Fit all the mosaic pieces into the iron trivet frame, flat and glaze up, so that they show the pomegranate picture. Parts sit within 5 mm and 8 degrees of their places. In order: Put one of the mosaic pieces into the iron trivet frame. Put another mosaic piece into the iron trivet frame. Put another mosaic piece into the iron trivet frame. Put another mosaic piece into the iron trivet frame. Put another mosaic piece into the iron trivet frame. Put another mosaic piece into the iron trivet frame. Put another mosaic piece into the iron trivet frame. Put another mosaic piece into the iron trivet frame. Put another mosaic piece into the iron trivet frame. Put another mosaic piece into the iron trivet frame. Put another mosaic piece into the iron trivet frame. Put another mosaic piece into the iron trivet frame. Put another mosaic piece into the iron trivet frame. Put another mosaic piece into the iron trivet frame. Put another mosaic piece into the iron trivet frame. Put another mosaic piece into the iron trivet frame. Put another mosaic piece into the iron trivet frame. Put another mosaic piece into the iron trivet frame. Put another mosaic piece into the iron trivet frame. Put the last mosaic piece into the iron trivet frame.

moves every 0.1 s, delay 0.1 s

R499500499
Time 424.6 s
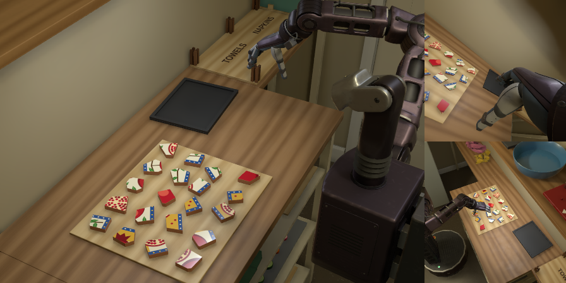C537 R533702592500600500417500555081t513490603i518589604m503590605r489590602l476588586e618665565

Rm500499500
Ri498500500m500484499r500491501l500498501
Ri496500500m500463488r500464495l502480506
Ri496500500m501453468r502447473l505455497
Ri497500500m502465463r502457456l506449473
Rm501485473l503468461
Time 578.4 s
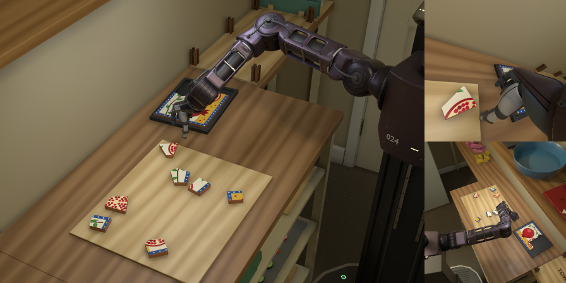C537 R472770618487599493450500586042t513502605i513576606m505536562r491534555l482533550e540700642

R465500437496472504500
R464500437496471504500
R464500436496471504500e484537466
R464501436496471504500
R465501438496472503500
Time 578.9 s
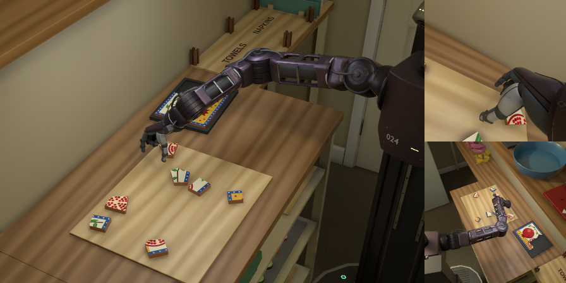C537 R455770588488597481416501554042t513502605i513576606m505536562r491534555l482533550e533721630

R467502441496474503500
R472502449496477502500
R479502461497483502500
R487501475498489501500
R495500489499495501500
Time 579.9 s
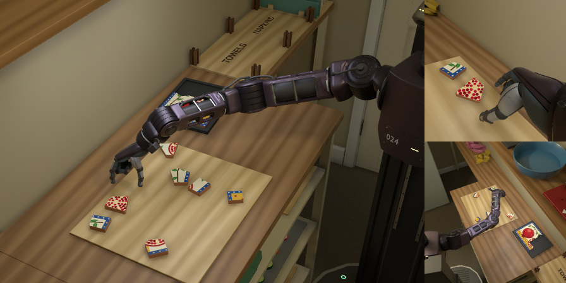C537 R440771562495595471402500518042t513502605i513576606m505536562r491534555l482533550e525730605

hold
hold
R502499501
R502499502
hold
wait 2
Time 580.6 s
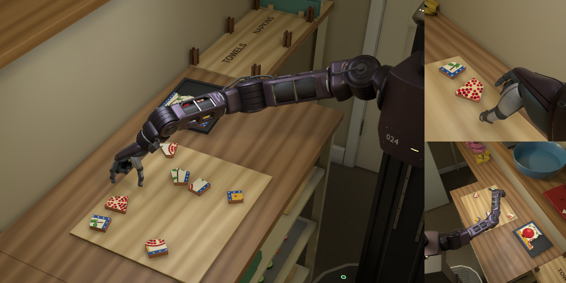C537 R440771563495595471402500518042t513502605i513576606m505536562r491534555l482533550e525730605

B501500500
B509502500
B522506500
B531508500
B529507500
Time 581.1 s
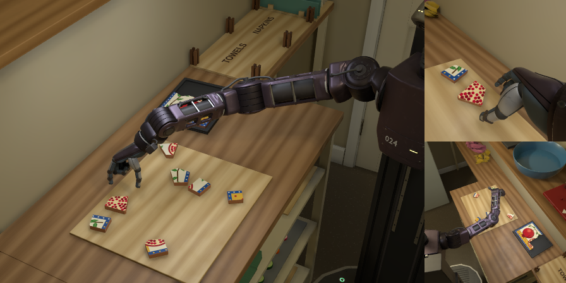C537 R437770557494595470402500518042t513502605i513576606m505536562r491534555l482533550e521730599

B516504500
hold
hold
hold
hold
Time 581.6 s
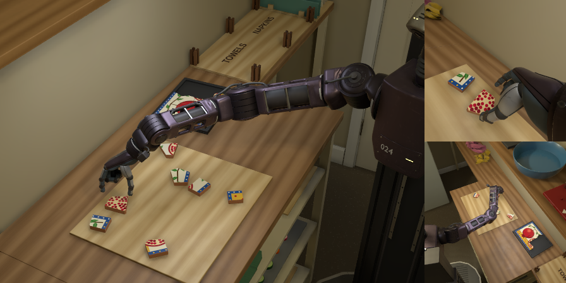C537 R435770554494595470402500518042t513502605i513576606m505536562r491534555l482533550e519730596

hold
hold
hold
hold
hold
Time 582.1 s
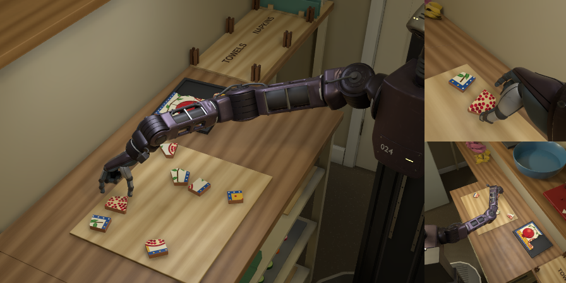C537 R435771553495595471402500518042t513502605i513576606m505536562r491534555l482533550e519730595

hold
R502506498
R502513497500499500500
R502516497
R501512499
R502510500
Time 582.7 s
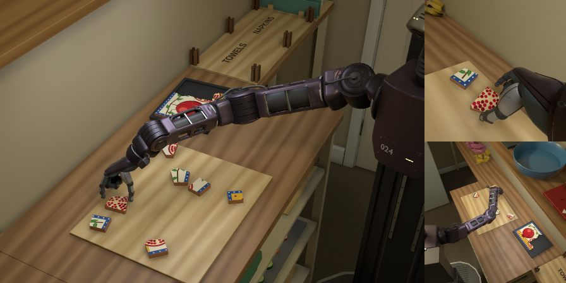C537 R435776552495595471402500517042t513502605i513576606m505536562r491534555l482533550e520732594

R502508500
R502506500
R501503500t500504500i500496500
hold
hold
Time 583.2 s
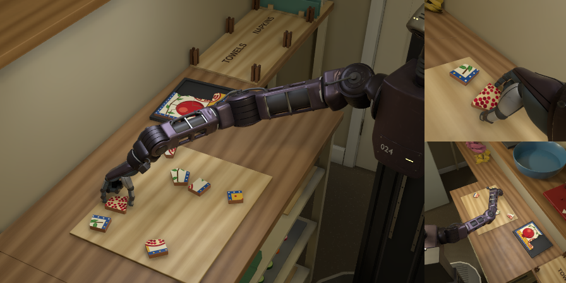C537 R435779552495595471402500517038t513504605i513573606m505536562r491534555l482533550e520733593

Rt500503500i500496500
Rt500503500
Rt500503500i500496500
Rt500499500i499500500
Rt500504500i500496500m500500499
Rt501509499i501491499m500500497r500500498l500500498
Rt500512499i501488499
Rm500500497r500500497
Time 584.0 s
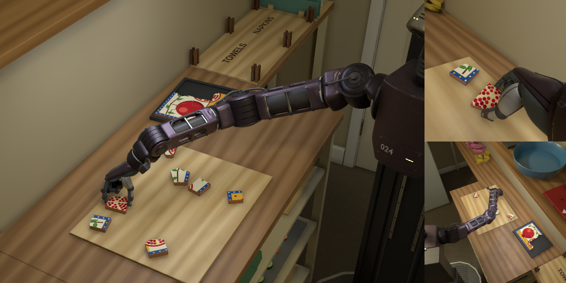C537 R435779552495595471402500517033t513508605i513569606m506537561r491534555l482533549e520733594

R501495500t501514499i501487499m500500497l501500498
R502490500r500500498
R502484500m500500497r500500498l501501498
R502481501500501500500t501513499r500500498l500500498
R506481509500505500500
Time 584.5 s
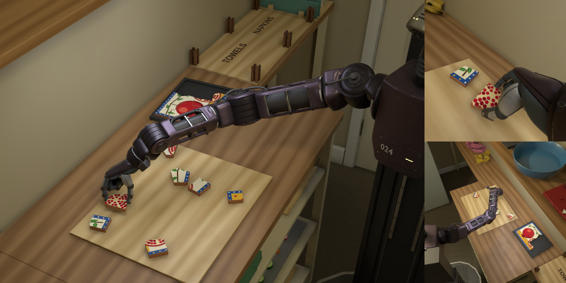C537 R435776552495596471402500517032t513508605i513569606m506537557r492534551l483533546e520732594

R511485521500511500500m500500498r500500498l500500498
R519491538500518500500
R524495551500524500500
R529498561500529500500m500501499r500501499l500501499
R531499565500532500500
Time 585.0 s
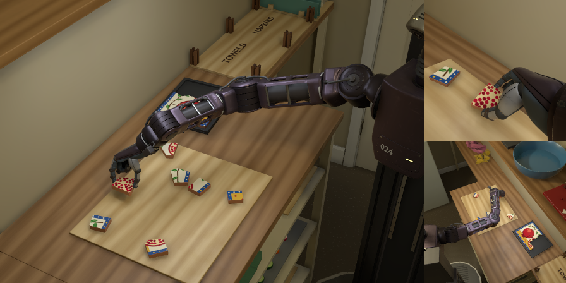C537 R441770568487595473409500542032t513508605i513569606m506537554r492534549l482533544e525728613

R532499567500533500500
R532499568501534499500
R532499568501534499500m500500499r500501499l500501499
R532500568500534499500
R532500568500534500500e511452514
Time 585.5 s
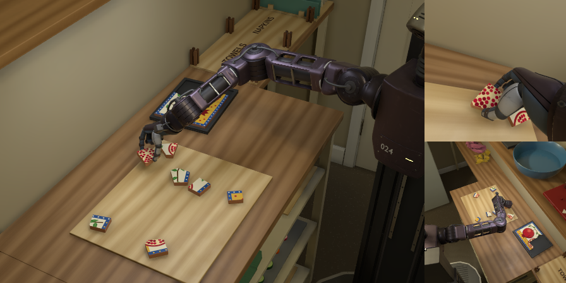C537 R454770596476595482440500580032t513508605i513569606m506538553r492535548l482534543e531713627

R532499568500534499500e511461510
R531499567500534499500e510470507
R531499567500534499500
R531500568501534499500
R531499568501534499500
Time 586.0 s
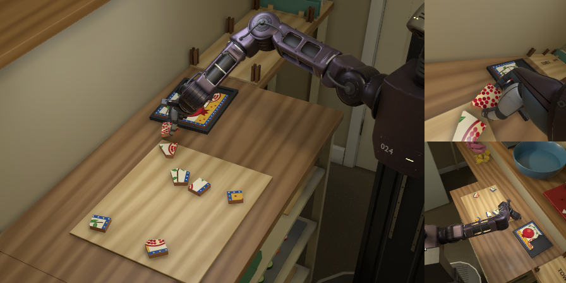C537 R468771629470595497491501600032t513508605i513569606m506538552r492535547l482535542e536694632

R529499565501532500500
R527499559500530500500
R522499547500524500500
R516499534500517500500
R508499518501509500500
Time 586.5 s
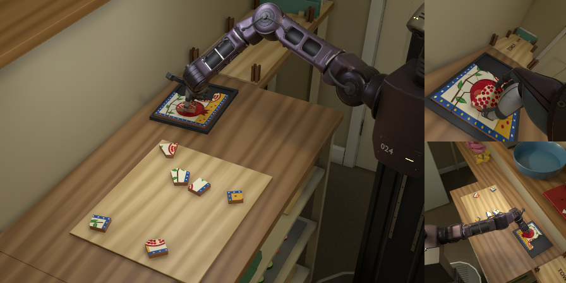C537 R482770660473595512542501591032t513508605i513569606m506538552r492535547l482535542e539689634

hold
hold
hold
hold
hold
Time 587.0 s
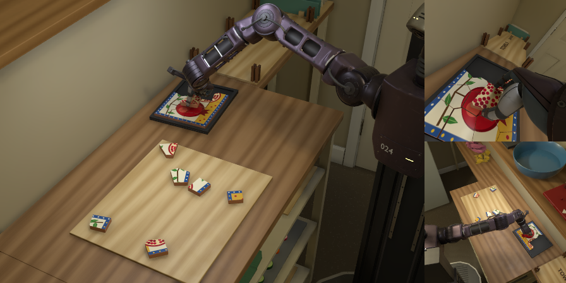C537 R483770663473595514547500589032t513508605i513569606m506538552r492535547l482535542e539689634

R501499498
hold
R500499498
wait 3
B496499500
B484495500
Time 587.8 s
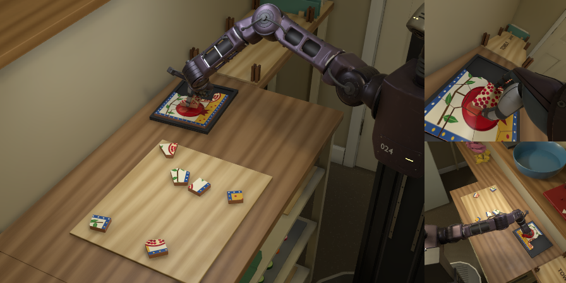C537 R483771663473595514546500589032t513508605i513569606m506538552r492535547l482535542e539689634

B468491501
R503500503499500500500 B456488501
B452487501
B457488501
B471491501
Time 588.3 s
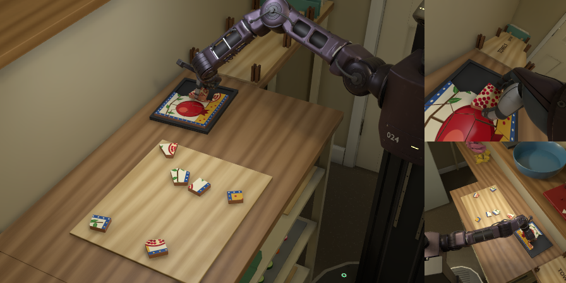C537 R491771678474596513546500589032t513508605i513569606m506538552r492535547l482535542e547689648

B488496500
hold
hold
hold
hold
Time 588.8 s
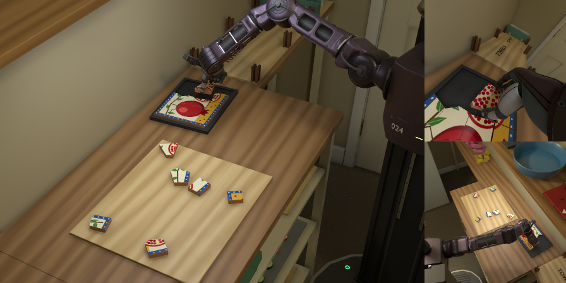C537 R494771683474596514546500589032t513508605i513569606m506538552r492535547l482535542e550690655

hold
hold
hold
R500506498
R500512498
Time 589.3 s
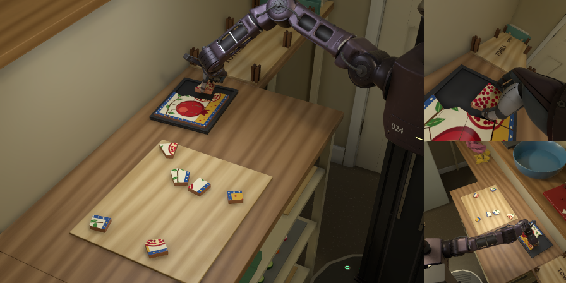C537 R494771684474596513546500589032t513508605i513569606m506538552r492535547l482535542e550689655

R501513498500501500500
R501509499
R501505499
R501504498
R501502496
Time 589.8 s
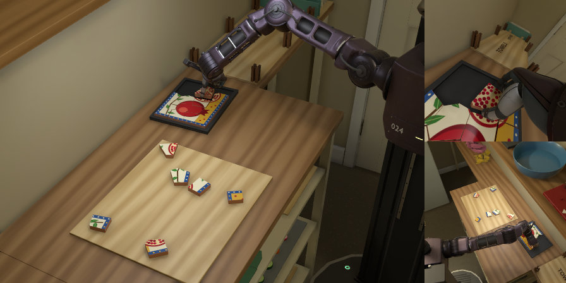C537 R494775684474596514547500588032t513508605i513569606m506538552r492535547l482535542e549693655

R501501495
R501500495
R501500495
hold
hold
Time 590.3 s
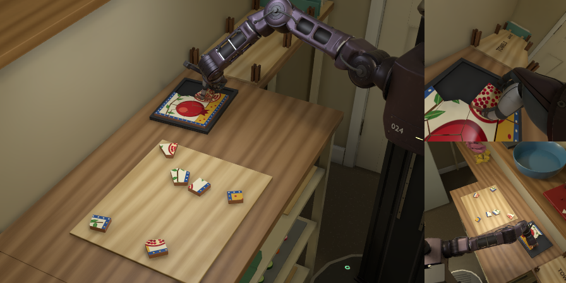C537 R494776682474596514547500588032t513508605i513569606m506538552r492535547l482535542e548694655

hold
Rt501510499i501490499r500501500
Rt500503500i500497500r500501500
Rt500499500i500501500r500499500
Rt500497500i500503500r500499500
Rt500496500i500503500
Ri500503500
Rt500499500m500499503r500500502l500499502
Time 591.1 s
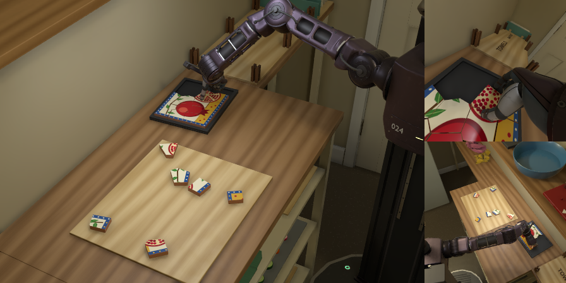C537 R494776682474596514547500588037t513506605i513572606m506538552r492535547l482535542e548694655

Rm500499505r500499503l501498505
Ri500501500m500500505l500499503
R501497499m500500505r500499505l501498503
R501493499m500500505l501499502
R501488499l501499502
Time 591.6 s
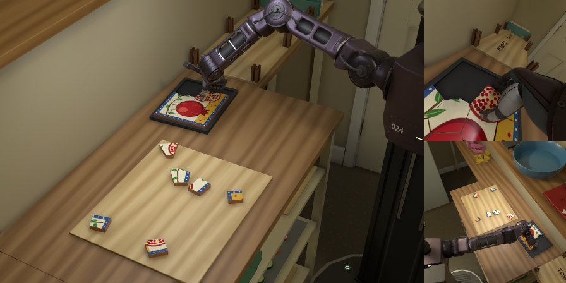C537 R494776682474596514547500588038t513504604i513574606m506537558r492534551l482533546e548694655

R500486498501499500500t500503500i500497500m500500503r500500503l500501503
R498487493500494499500t500505500m500500501r500500501l500501502
R495490486500488498500t500503500r500500501
R491492476499479497500t500504500i500497500
R488494468499472496500t500499500i500501500
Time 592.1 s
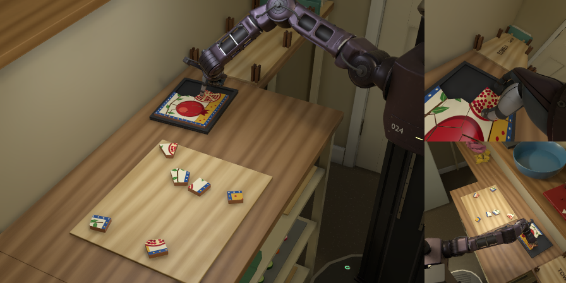C537 R493771679474596511538499593033t513508604i513571606m506536562r492534555l482533550e550688655

R485496461499466496500t500504500i500496500
R484498458499463495500t500499500i500500499
R482499456500462495500
R482500456501462495500i500502500
R482500456501462495500
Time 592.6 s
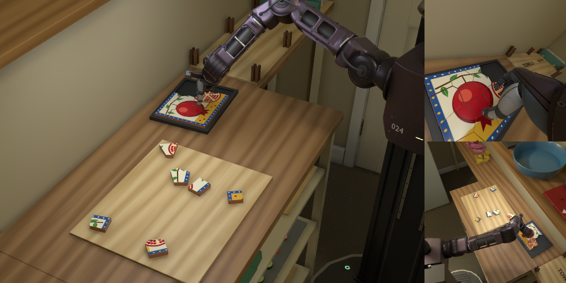C537 R486769662479598498487499599031t513509605i513570605m506536562r492534555l482533550e551686655

R482500456502461495500
R483500455502461496500
R483500455503462496500
R483500455503462496500
R483500456504462497500
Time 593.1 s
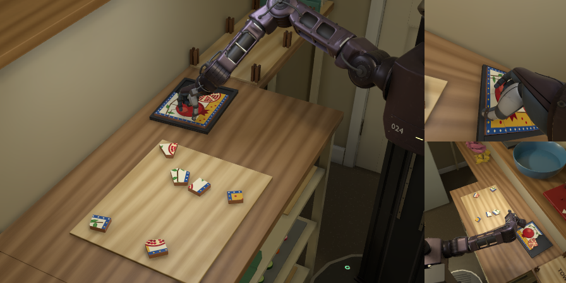C537 R477770638492599492426500567033t513508605i513571605m506536562r492534555l482533550e548690653

R483501455504461498500
R483502455505462498500
R484505458505464499500
R485508461504467500500
R489509469503473500500
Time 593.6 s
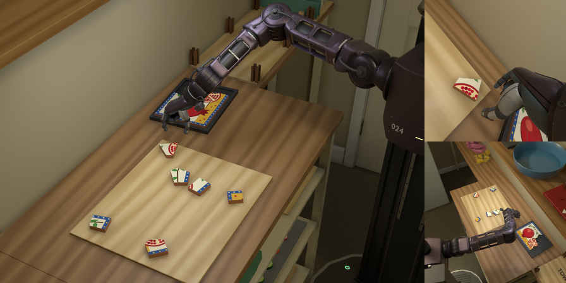C537 R469771618500600497401500511033t513508605i513571605m506536562r492534555l482533550e544703651

R492508477502480500500
R496505487502489500500
hold
hold
hold
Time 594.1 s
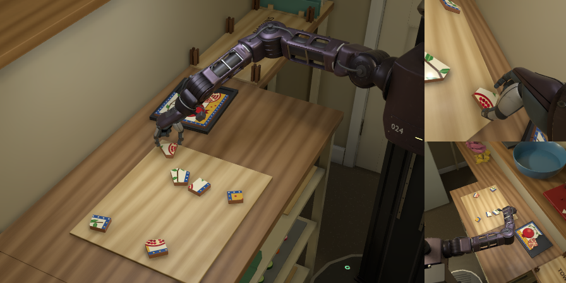C537 R466774610500600501401500488033t513508605i513571605m506536562r492534555l482533550e543711650

hold
R501504500500500501500
R501508501499500501500
R501511501
R501509500
R501506499
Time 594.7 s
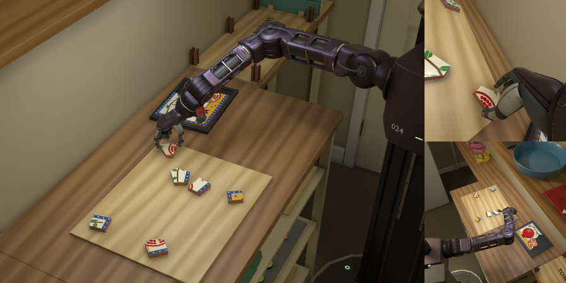C537 R466777610499600500401499488033t513508605i513571605m506536562r492534555l482533550e543711650

R501503499t500505500i500495500
hold
Rt500505500i500495500
Rt500504500i500495500
Rt500504500i500495500
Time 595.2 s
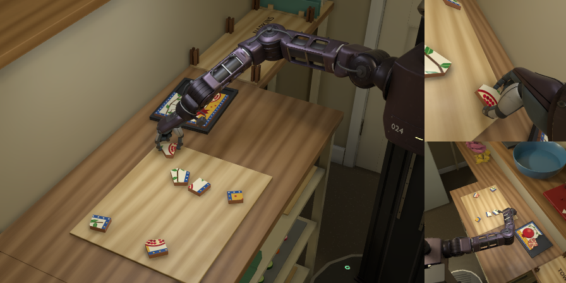C537 R466779610500600500401499488026t513513605i513565605m506536562r492534555l482533550e543712649

Rt500501500i500498500
Rt500506499i500494499m500500499r500500499l500500499
Rt501511498i501490498m500500497r500500497l500500498
hold
R501496499t500512498i501489498m500500497l501500498
R501491499i501488498m500500497r500500498l501500498
R501485499t500512498r500500498
R501482501t501512498m500500497r500500498l500500498
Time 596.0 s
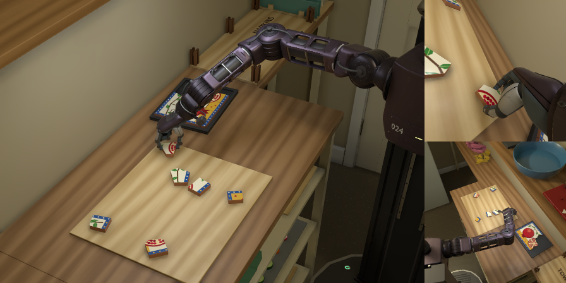C537 R466777610499600500401499488023t512515604i513564605m506537558r492534552l483533547e543711650

R503485509500502500500r500500498l500500498
R506490520500504500500t501513498m500500498r500500498
R510495534500506500500m500500498r499501498l500500498
R512496546500508500500
R514497556500510500500
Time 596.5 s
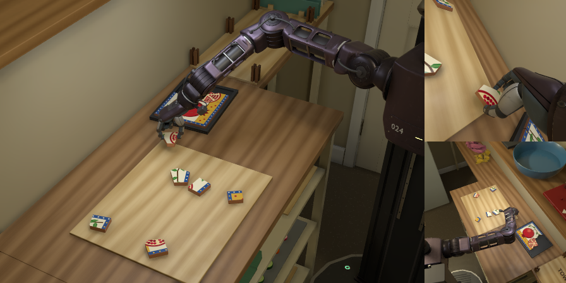C537 R468772617499600499400499492023t513515604i513564605m506537555r492534549l482533544e544701652

R515498561500511500500i501487498m500501499r500501499l500501499
R516499562501511499500
R516499563501511499500
R516500563501511500500
R516500562500511500500
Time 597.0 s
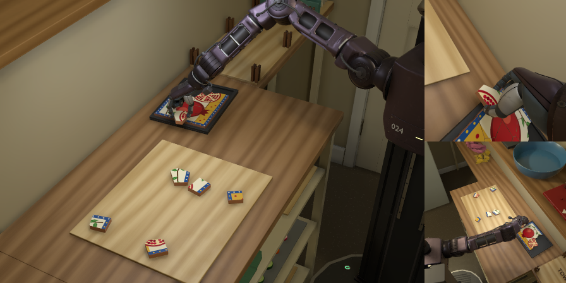C537 R474771646500600500400500510023t513515604i512564605m506538553r492535548l482534543e549686653

R516500563500511500500
R515500561500511500500
R515503557501510500500
R514504553501509499500
R511505542501507499500
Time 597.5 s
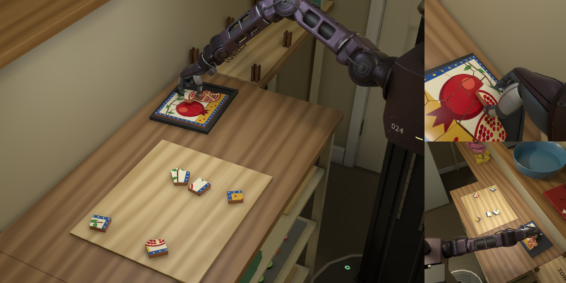C537 R482772679499600500404499529023t513515604i512564605m506538553r492535548l482534543e558689662

R508503529500506500500
R505502515
hold
hold
hold
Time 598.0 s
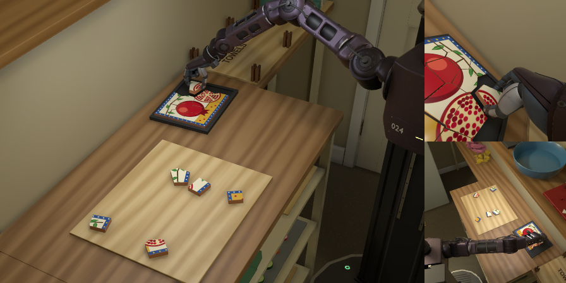C537 R484774690499600499406500535023t513515604i512564605m506538553r492535548l482534543e560693664

R500499498
hold
R500499497501500499500
R500500496
R500503496
R500505497
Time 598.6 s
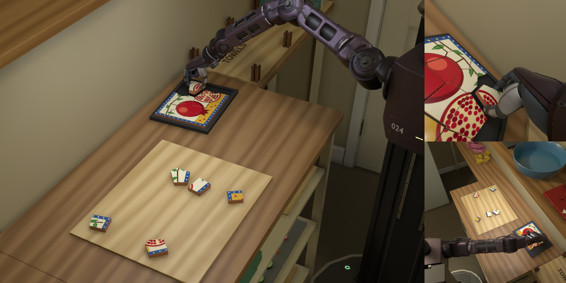C537 R484774689500600500406500535023t513515604i512564605m506538553r492535548l482534543e559693664

R500505498
R500503498
R501502497
R501501496
R501500496
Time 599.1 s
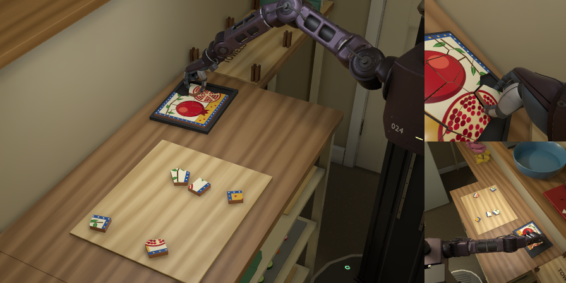C537 R484776689500600500406500535023t513515604i512564605m506538553r492535548l482534543e558694663

R501499497
hold
R501499498
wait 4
R501499497
hold
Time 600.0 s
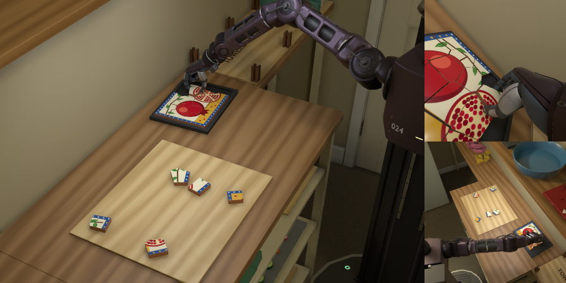C537 R484776688500600500406500535023t513515604i512564605m506538553r492535548l482534543e558694663

Rt500512498i502487498r500501499l500501500
hold
hold
hold
R501499498500499501500t500509499i501490499
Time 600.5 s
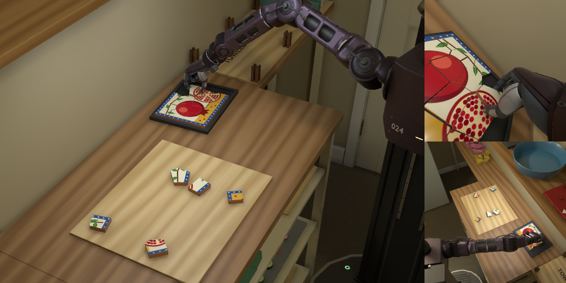C537 R484776688500600500406500535023t512515604i513563605m506538553r492536547l482535543e558694663

Rt500503500i500497500
Rt500499500i500501500
Rt500497500i500503500
R501499498t500496500i500504500
Rt500497500m500499503r500499502l500499502
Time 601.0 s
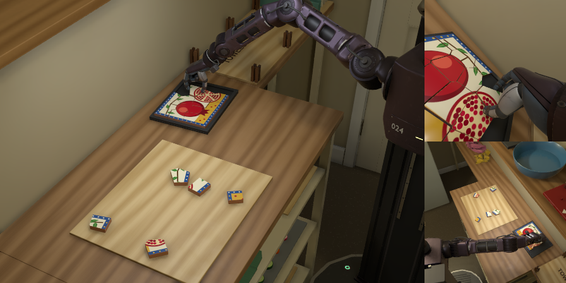C537 R484776688499600500406499534026t512513605i513565606m506538553r492536547l482535543e559694663

Rm500499506r500499503l500498503
Rt501500500m500499506r500497504l500498505
R501498498m500500505r500499505
R501496498m500500504
R501493498r500501503l501500501
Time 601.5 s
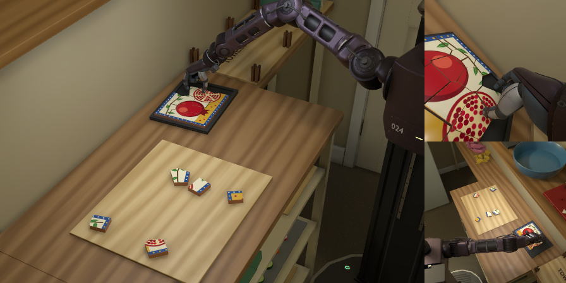C537 R484776688499600500406499534029t512511605i513568606m506536560r492533552l481533548e559693663

R500489498r500500502l501500501
R501486497500499500500r500500502l501500501
R503486488500495500500l500500502
R506489476500490500500l500500501
R509493459500483500500
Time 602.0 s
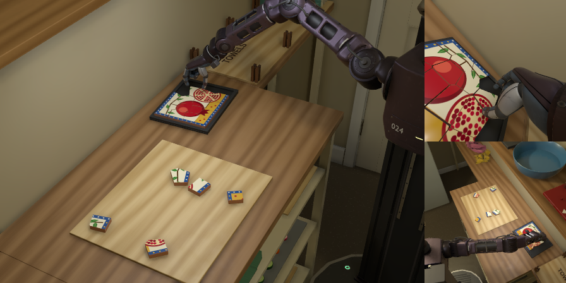C537 R485771687499600500405499532029t513511605i513568606m506536562r492534555l482533549e561690664

R512495446500477500500
R515497435500472500500
R516498429500469500500
R516500427500468499500
R516500426500468500500
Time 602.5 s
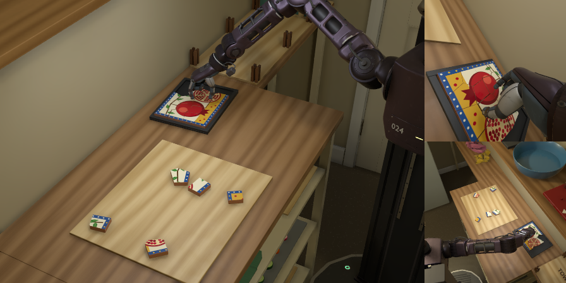C537 R491769659499600501401499489029t513511605i513568606m506536562r492534555l482533550e566683665

R516500426500468500500
R517500425499467500500
R517500425499467499500
R516500426500468499500
R516500425500468499500
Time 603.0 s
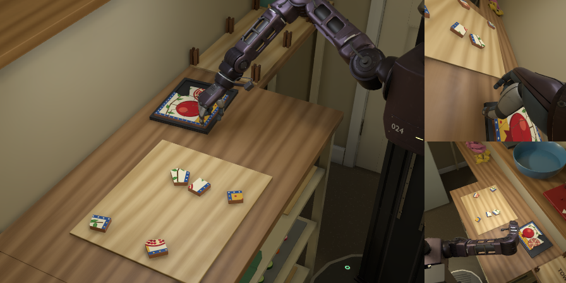C537 R499769625500600501420500440029t513511605i513568606m506536562r492534555l482533550e563688665

R516501426500468500500
R517500426499467500500
R517500427499467500500
R516501428500468499500
R516504428500469500500
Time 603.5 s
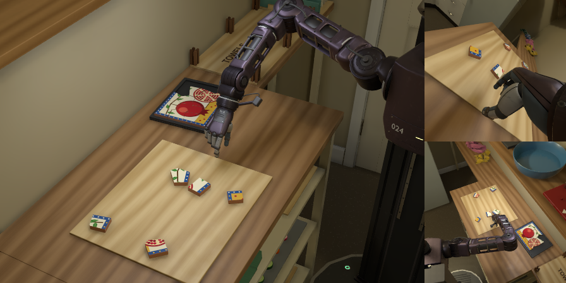C537 R505770594499600501457500410029t513511605i513568606m506536562r492534555l482533550e554697660

R515506431500470500500
R514508438500473500500
R512508450500478500500
R509508464500484500500
R506505481499491500500
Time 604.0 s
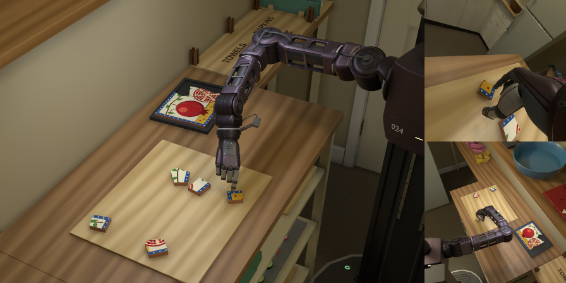C537 R512773563500600501503501400029t513511605i513568606m506536562r492534555l482533550e538714643

hold
hold
hold
hold
hold
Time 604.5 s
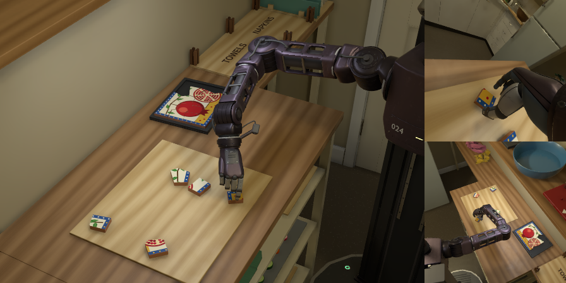C537 R513774558500600500511500401029t513511605i513568606m506536562r492534555l482533550e536717639

R500500500
R500500501
hold
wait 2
R501504499
R501509498
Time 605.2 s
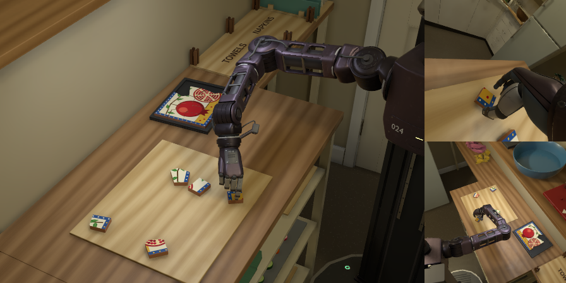C537 R513774559500600500511500401029t513511605i513568606m506536562r492534555l482533550e537717640

R502511498
R502510499
R501507500
R501504500t500505500i500495500
hold
